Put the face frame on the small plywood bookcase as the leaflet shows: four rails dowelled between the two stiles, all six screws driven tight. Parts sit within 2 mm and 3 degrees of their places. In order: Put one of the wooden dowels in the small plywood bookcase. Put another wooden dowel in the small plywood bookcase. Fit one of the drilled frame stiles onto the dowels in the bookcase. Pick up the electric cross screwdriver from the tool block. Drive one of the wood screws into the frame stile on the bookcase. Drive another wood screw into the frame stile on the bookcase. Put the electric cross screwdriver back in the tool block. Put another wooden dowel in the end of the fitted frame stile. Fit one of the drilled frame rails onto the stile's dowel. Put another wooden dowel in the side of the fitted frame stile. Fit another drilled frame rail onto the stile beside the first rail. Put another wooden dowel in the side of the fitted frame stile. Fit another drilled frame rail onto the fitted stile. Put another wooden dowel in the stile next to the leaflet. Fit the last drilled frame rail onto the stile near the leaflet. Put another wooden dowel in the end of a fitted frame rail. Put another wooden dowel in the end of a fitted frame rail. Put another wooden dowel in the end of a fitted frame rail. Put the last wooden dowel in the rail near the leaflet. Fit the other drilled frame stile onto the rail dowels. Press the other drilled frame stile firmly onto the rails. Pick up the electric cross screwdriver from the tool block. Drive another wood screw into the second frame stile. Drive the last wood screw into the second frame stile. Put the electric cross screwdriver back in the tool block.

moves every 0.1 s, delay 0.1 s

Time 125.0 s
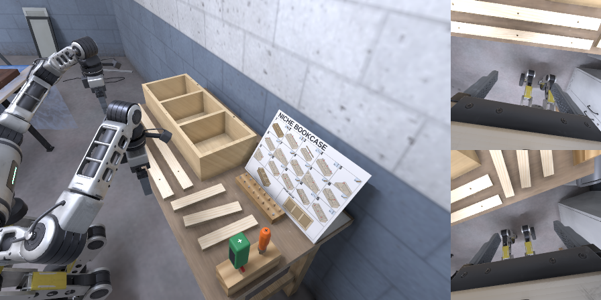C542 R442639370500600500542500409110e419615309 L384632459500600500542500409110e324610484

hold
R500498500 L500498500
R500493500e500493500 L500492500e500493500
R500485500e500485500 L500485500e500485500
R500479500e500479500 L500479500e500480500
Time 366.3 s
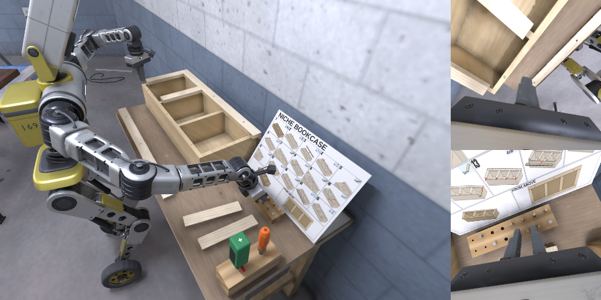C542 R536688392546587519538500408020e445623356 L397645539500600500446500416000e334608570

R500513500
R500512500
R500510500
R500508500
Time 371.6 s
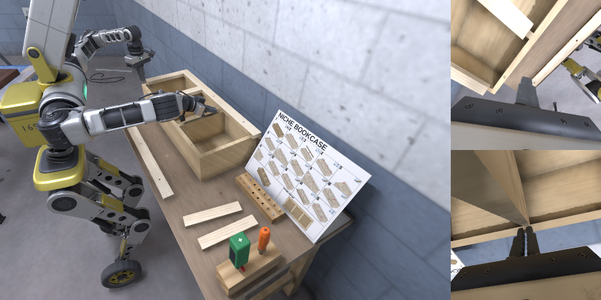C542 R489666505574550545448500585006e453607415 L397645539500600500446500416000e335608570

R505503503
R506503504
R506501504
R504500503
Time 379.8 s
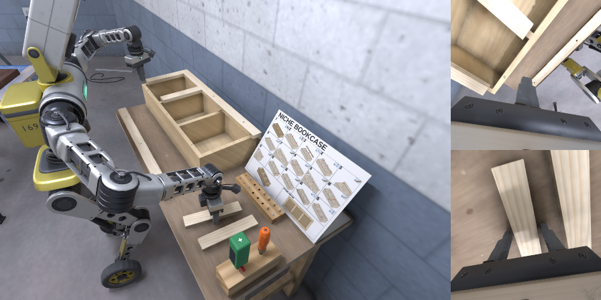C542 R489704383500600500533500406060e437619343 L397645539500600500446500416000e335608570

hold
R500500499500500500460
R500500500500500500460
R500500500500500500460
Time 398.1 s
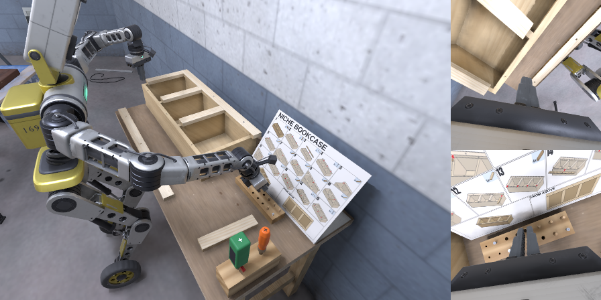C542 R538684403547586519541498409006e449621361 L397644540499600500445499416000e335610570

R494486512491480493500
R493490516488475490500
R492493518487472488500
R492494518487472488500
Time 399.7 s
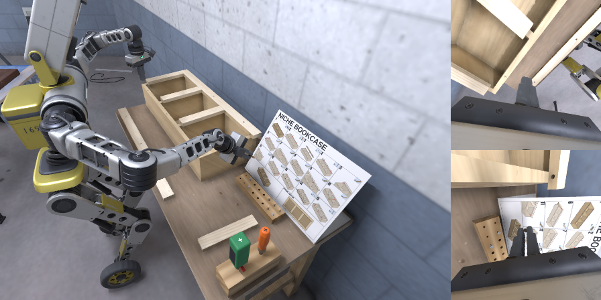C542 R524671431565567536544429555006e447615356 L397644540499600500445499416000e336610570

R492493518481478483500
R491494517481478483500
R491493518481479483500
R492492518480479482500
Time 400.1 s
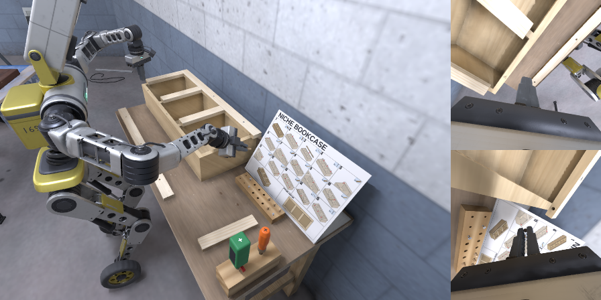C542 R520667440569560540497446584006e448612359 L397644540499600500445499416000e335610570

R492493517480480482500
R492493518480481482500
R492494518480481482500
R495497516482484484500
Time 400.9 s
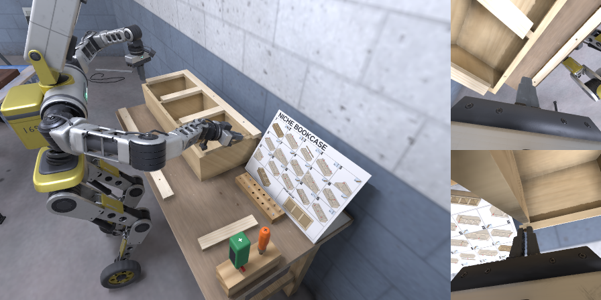C542 R518665453574550545448500585006e452609367 L397644540499600500445499416000e335610570

R506502504
R504501502
R502500501
hold
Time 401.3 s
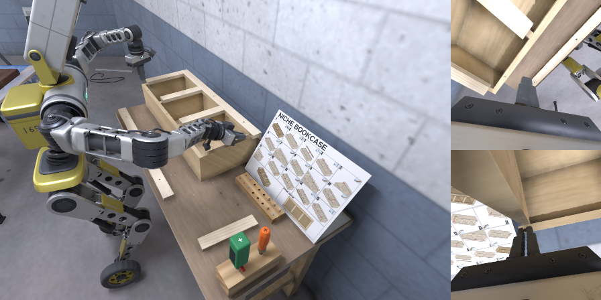C542 R520666455573550546447500585006e452610369 L397644540499600500445499416000e335610570

hold
hold
R501501501 Le499495500
R503503502
R505504504
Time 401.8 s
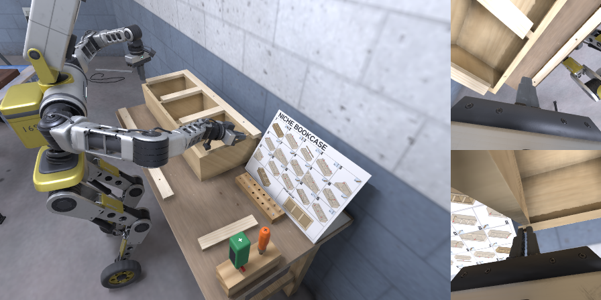C542 R520666455574550546447500585006e453609369 L397644540499600500445499416000e335609570

R506504504
R505501504
R504500502
R503500502
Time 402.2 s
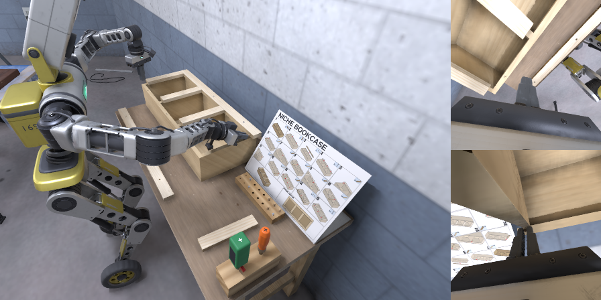C542 R522667457573550546447500585006e453610372 L397644540499600500445499416000e335609570

R503500502
hold
hold
R503500501
R504500502
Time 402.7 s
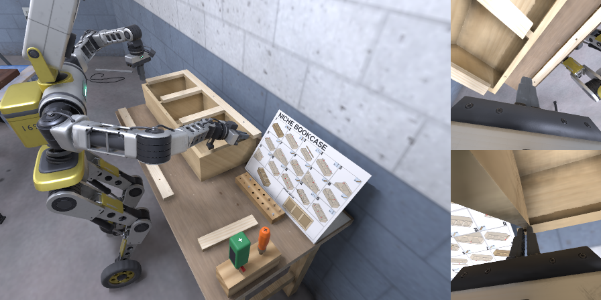C542 R523667457573550546447500585006e454610373 L397644540499600500445499416000e335609570

R504500502
R504500502
R503500501
R501500500
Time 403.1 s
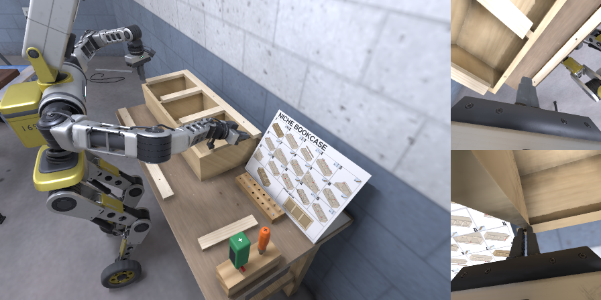C542 R523667457573550546447500585006e454610373 L397644540499600500445500416000e335609570

R499500499
R498500498
hold
hold
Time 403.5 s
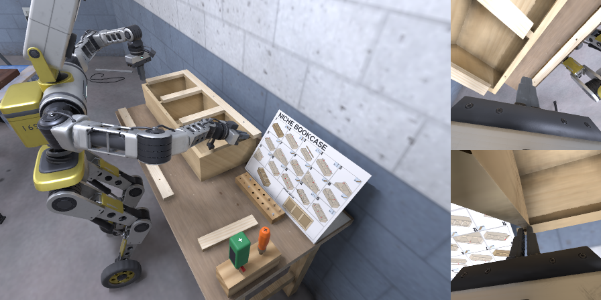C542 R523667457574550546447500585006e454610373 L397644540499600500445499416000e335609570

R500500500
hold
hold
hold
R499500499500500500540
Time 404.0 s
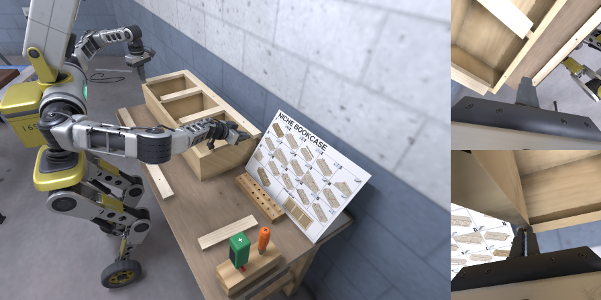C542 R523667457574550546447500585006e454610373 L397644540499600500445499416000e335609570

R499500499500500500540
R500499500500500500540
R500499501500500500513
hold
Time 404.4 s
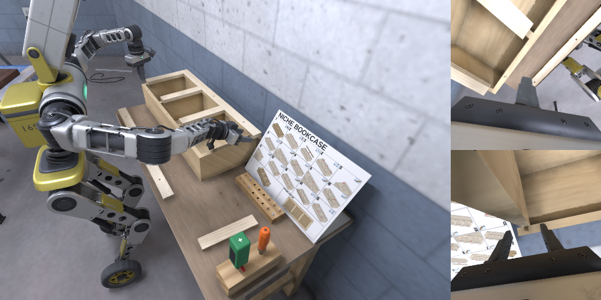C542 R523667457574550546447500585060e454610372 L397644540499600500445499416000e335609570

hold
R499499499
R495496496
R491490493500501501500
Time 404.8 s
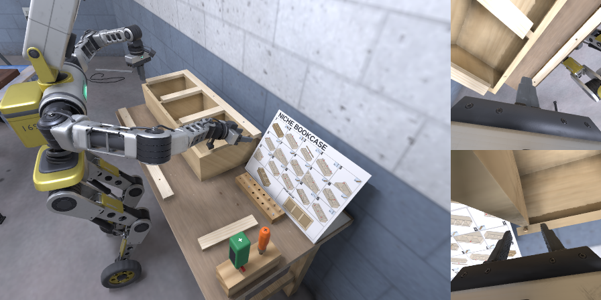C542 R523666457573550546447500585060e454610372 L397644540499600500445499416000e335609570

R487481490501502502500
R486478486503503504500
R488484480507508510500
R491494475512512515500
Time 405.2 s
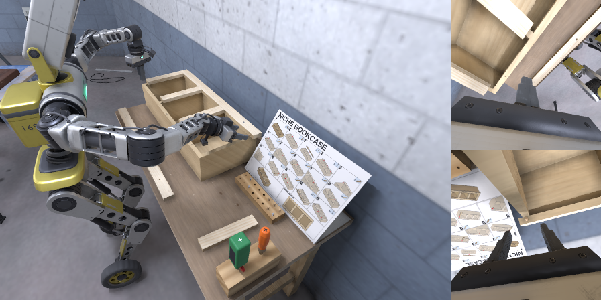C542 R516658450572553544453491588060e450604364 L397644540499600500445499416000e335609570

R494503472515516519500
R496509470516519522500
R496510470516520522500
R496510470516521521500
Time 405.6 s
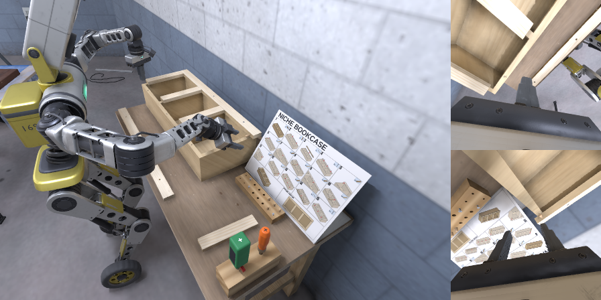C542 R514660439566564540481463591060e447604357 L397644540499600500445499416000e335609570

R496510470515522521500
R496510470514523521500
R495510470513523520500
R495511469512524520500
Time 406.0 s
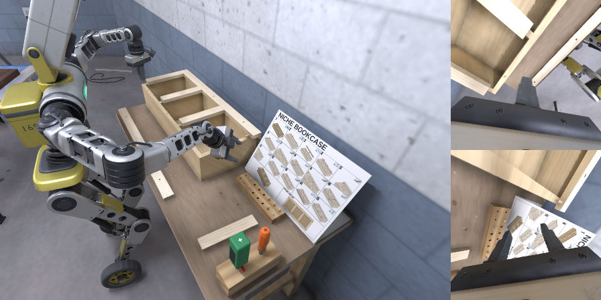C542 R513665426557575534526444579060e443606350 L397644540499600500445499416000e335609570

R495510469511526519500e492499490
R495510469510526518500
R496509469509527518500
R496510469508528518500
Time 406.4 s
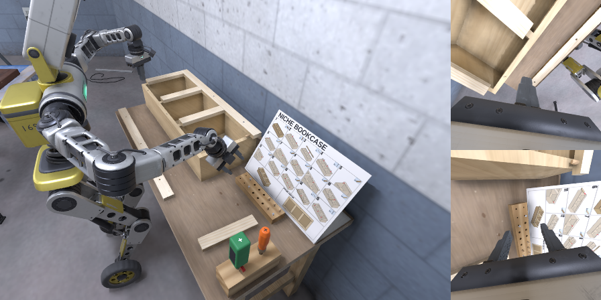C542 R510669412546584528568447551060e439606345 L397644540499600500445499416000e335608570

R495509470507528517500
R495509470507528516500
R495509469506529515500
R495510469504530515500
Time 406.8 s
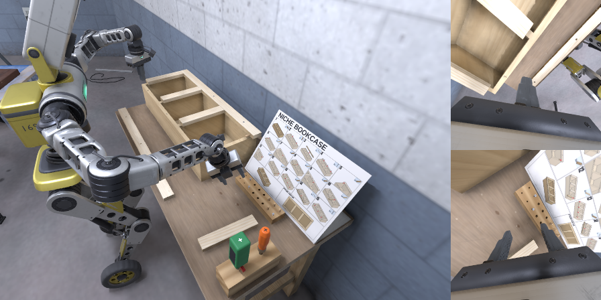C542 R508674397532593519594467504060e436608341 L397644540499600500445499416000e335609570

R495509469503530514500e499498499
R495509469502530513500
R495508469501531513500
R495509469501532513500
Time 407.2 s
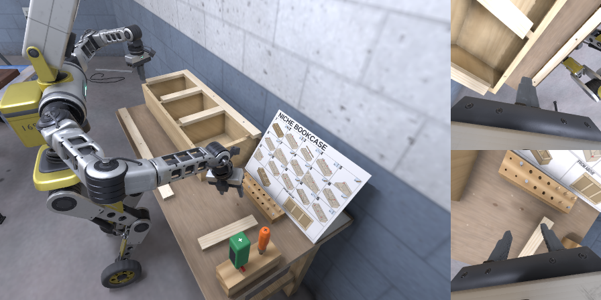C542 R506677385521597512592485464060e435608341 L397644540499600500445499416000e335608570

R495508470500532511500
R495508470498531511500
R495508470497530510500
R496507474497526508500
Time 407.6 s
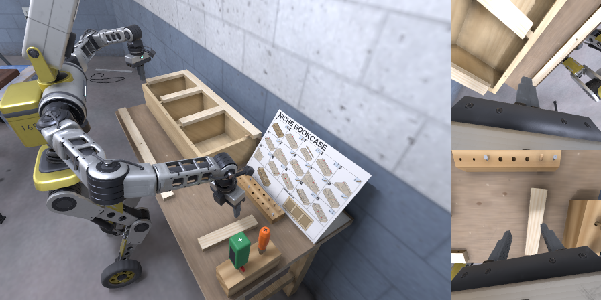C542 R504681371507600504566498425060e436609341 L397644540499600500445499416000e335608570

R496505481497519506500e503498504
R497503489498512504500
hold
hold
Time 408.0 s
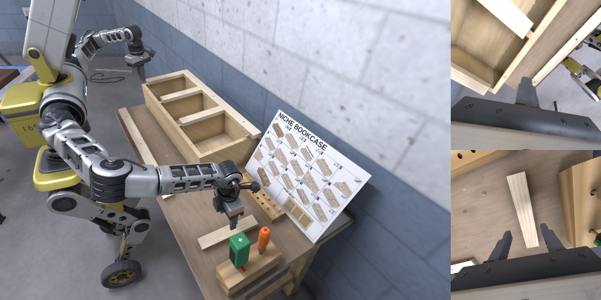C542 R503683364500600500545500411060e437609342 L397644540499600500445499416000e335609570

hold
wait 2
R502507500
R503514500
R502524501
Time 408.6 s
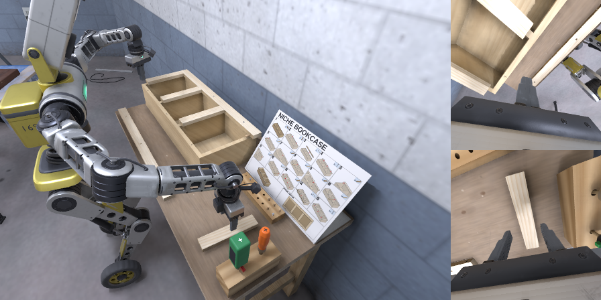C542 R503685364500600500545500411060e437609343 L397644540499600500445499416000e335609570

R502530501
R501530500
R501526500
R500521500
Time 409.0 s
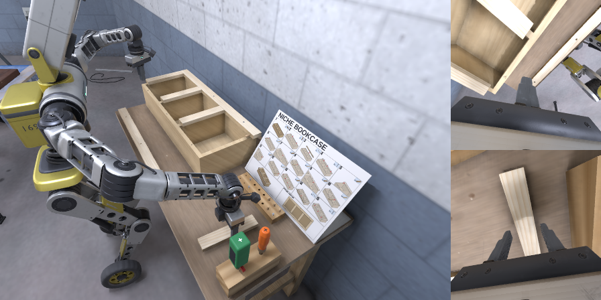C542 R504697364500600500545500411060e440613346 L397644540499600500445499416000e335609570

R500516500
R500512500
R500509500
hold
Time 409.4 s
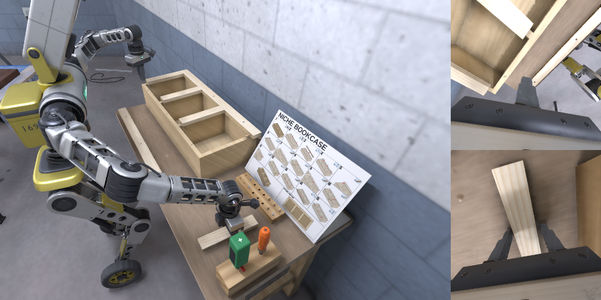C542 R504704365500600500545500411060e441616348 L397644540499600500445499416000e335609570

R500501500
hold
hold
R500500500500500500460
R500500500500500500460
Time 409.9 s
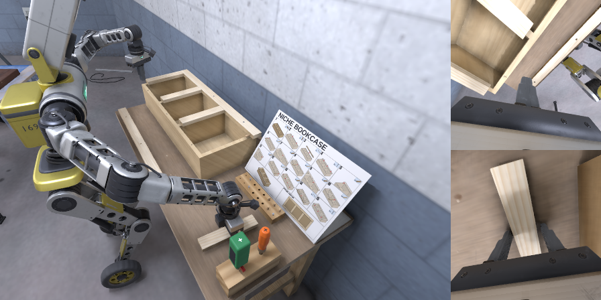C542 R504704365500600500545500411059e441617348 L397644540499600500445499416000e335609570

R500500500500500500460
R500500500500500500490
R500500500500500500490
R500500500500500500490
R500499500 L501500499
R500497500 L505501494
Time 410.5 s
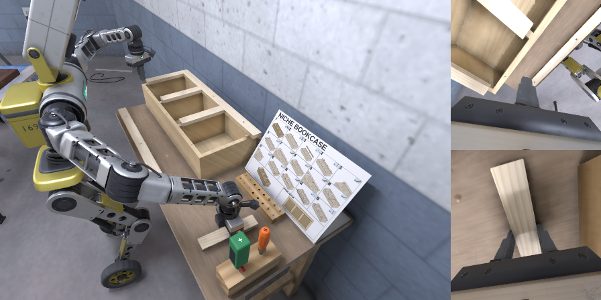C542 R504704365500600500545500411044e441617348 L397644540499600500445499416000e335609570

R500493500 L511503487500502500500
R500484502e497490496 L520505477500504500500
R500477505e498488496 L527506468500505499500
R500473515e499487498 L531507463500505499500
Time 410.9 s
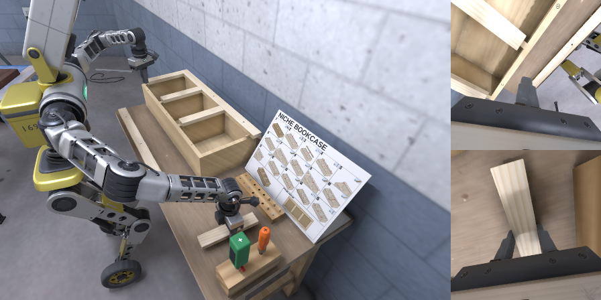C542 R504699365500600500545500411044e441615347 L404646532499600500442500418000e343608570

R499473525500499500500 L532507462500506500500
R499476535 L533507462500506500500
R498479542500498501500 L533507461500506499500
R498480545 L533507461500506499500
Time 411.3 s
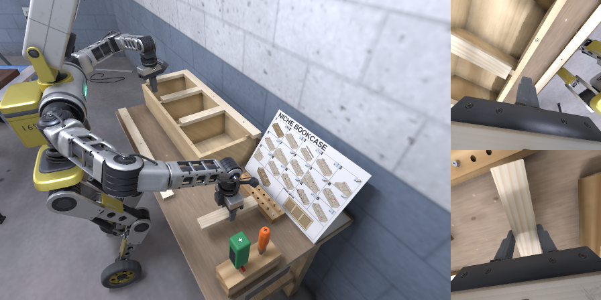C542 R503687380500600500547500412044e442609349 L420649513499600501434500425000e371608563

R498480545500499500500 L532507462500506500500
R499479544500498500500e511488519 L532507462499506500500e540498473
R499480544500498500500e511488521 L533507462499506499500
R498480545e511489523 L533506462500506499500
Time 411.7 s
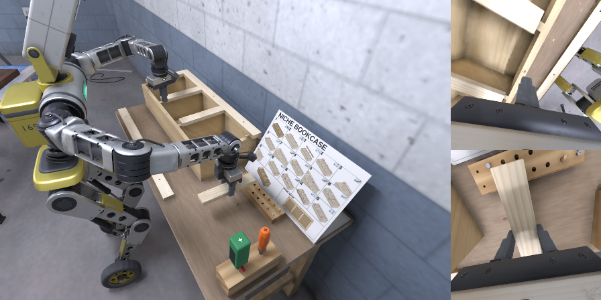C542 R502678399500600499549499413044e447605357 L435652497499600500428500431000e389608551

R498480544501498500500 L533507461500506499500
R498479544 L533507462500506499500
R499479544500498500500 L532507462500506499500
R499481543 L532507462500506499500
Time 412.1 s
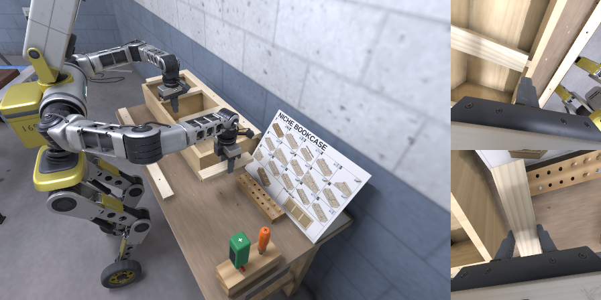C542 R502671416500600500551500414044e450602365 L447655482499600501422500437000e400609539

R498483539500499500500 L533506462499506499500
R499487529e505492523 L533506463499506499500
R499491518500499500500 L530506466500505499500
R500495509 L523505475500504499500
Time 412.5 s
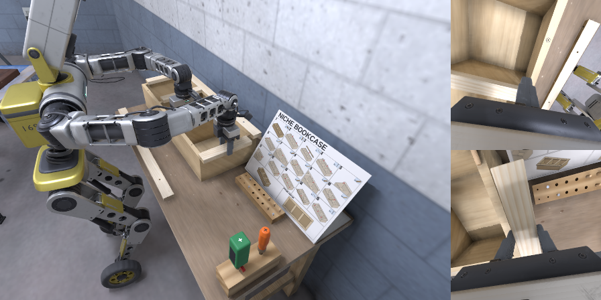C542 R501664432500600499553500415044e454598378 L463658463500600500417500445000e412610514

L515503484500503499500
L508501493
hold
hold
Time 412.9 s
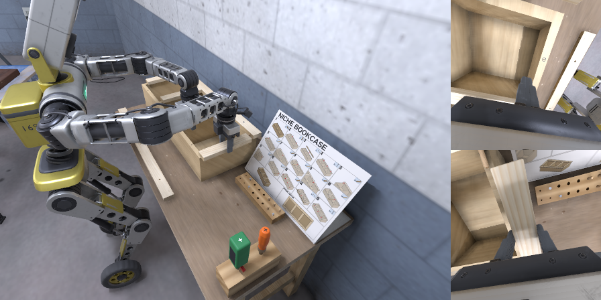C542 R501663433500600500553500415044e454598379 L467659459500600501415500447000e413610507

hold
hold
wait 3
R498502504 L500507500
R495504509 L499515499e500505500
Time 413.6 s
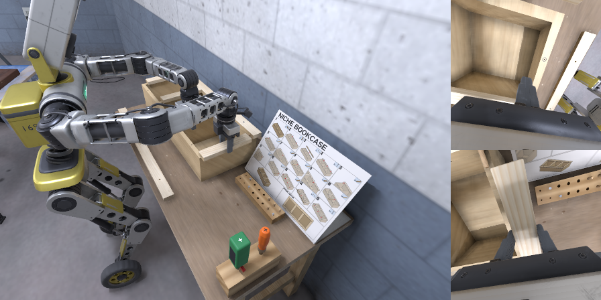C542 R501663433500600500553500415044e454598379 L467659459500600500415501447000e413610507

R493506514 L498523499e500509501
R492507516 L497526498e500512501
R493509515 L496526497
R495509511 L495522497499501500500
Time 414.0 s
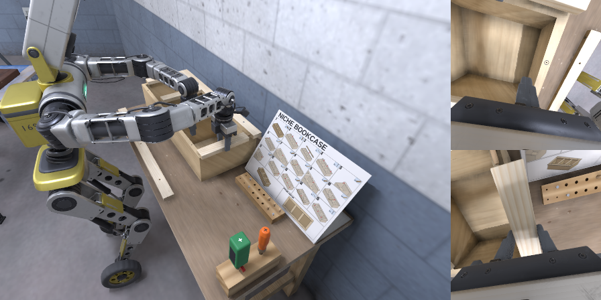C542 R498666438500600500553500415044e455599382 L466668458500600501415501447000e413614508

R498507506 L494514497
R500504502 L495505497500500500500
L497501498
R500500500
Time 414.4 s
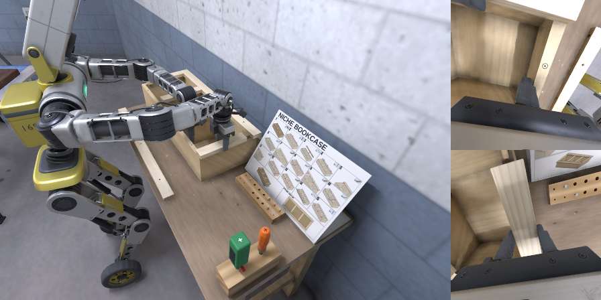C542 R497669441500600500553500415044e455600384 L464675457500600500415500447000e413618508

hold
hold
R501501500
R502502501
R503502502
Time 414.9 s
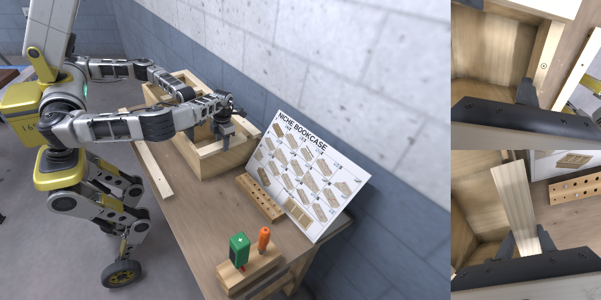C542 R497669441500600500553500415044e455601384 L464675457500600500415500447000e413618508

R505503503
R506503504
R506503504500500500500
R506503503
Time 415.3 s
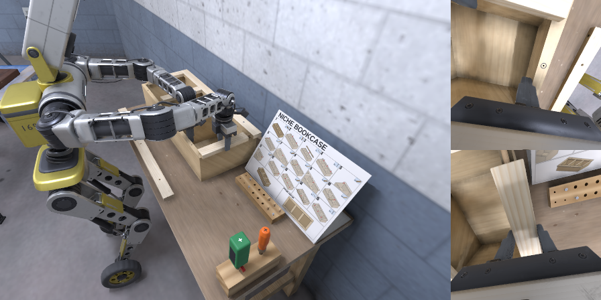C542 R499669442500600500553500415044e456601387 L463675457500600500415500447000e413618508

R507503504
R507503504
R506503504
hold
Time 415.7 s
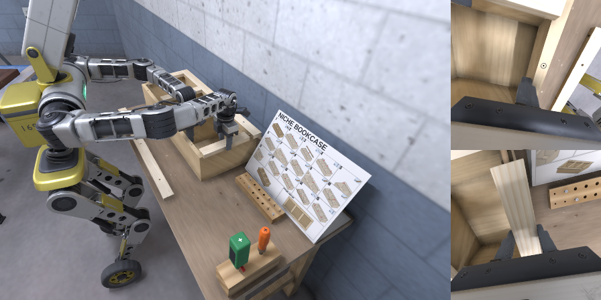C542 R500669443499600499553500415044e456602389 L463675457501600500415501447000e413618508

hold
hold
R501501501500500500500
hold
hold
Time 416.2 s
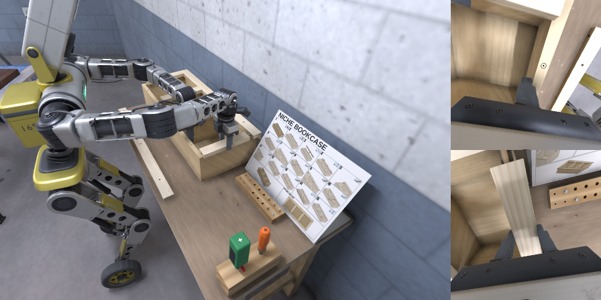C542 R500669443499600499553500415044e456602389 L463675457500600500415500447000e413618508

hold
R500500500
hold
hold
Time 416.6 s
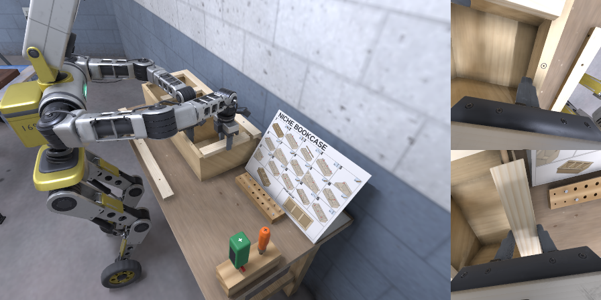C542 R500669443499600499553500415044e456602389 L464675457500600500415500447000e413618508

hold
R500500500500500500514
R500500500500500500512
hold
hold
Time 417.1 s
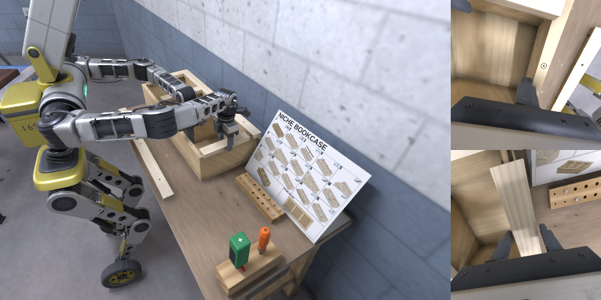C542 R500669443499600499553500415056e456602389 L464675457500600500415500447000e413618508

R499500500
R495501497501500499500
R489500493
R479499486
R471497482
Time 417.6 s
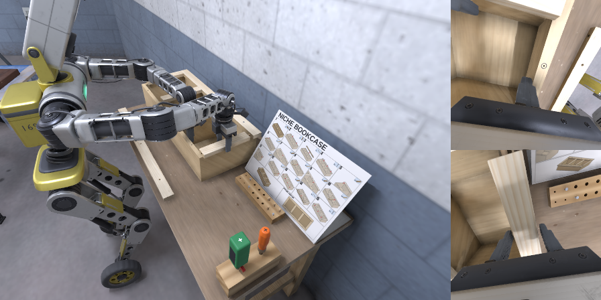C542 R497669441500600500553500415056e455601382 L464675457500600500415500447000e413618508

R467498479
R467499479e490494467
R467500479e489494470
R468500481e489496473
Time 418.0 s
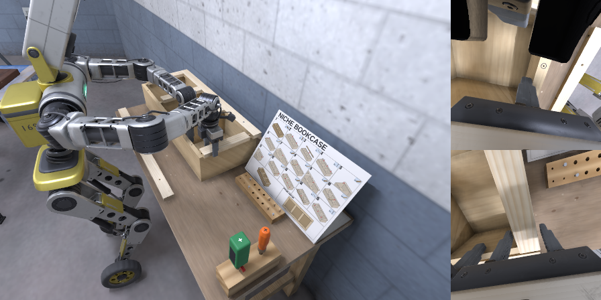C542 R484669433500600500553500415056e452599370 L464675457500600500415500447000e413618508

R474500484
R482500489500500501500
R492500494
R498500498
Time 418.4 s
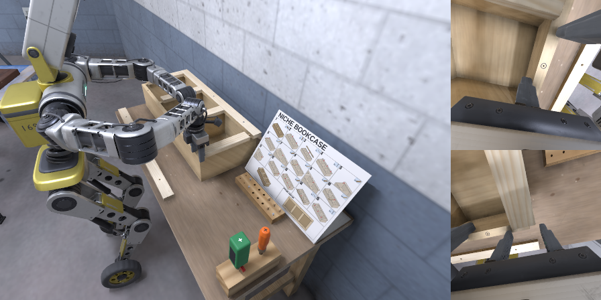C542 R473669426500600500553500415056e448598360 L464675457500600500415500447000e413618508

hold
hold
R500500501500500500460
R500500501500500500460
R500500500500500500460
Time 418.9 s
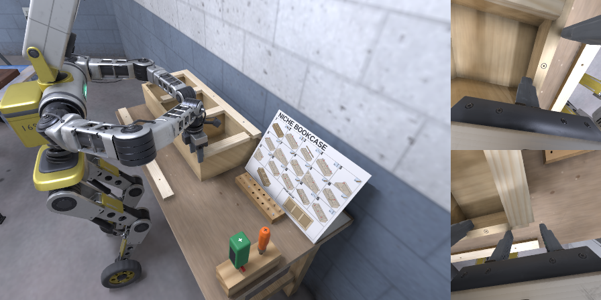C542 R473669426500600500553500415029e448598360 L464675457500600500415500447000e413618508

R500500500500500500485
R501500500
R504500502
R507500504 L499500499
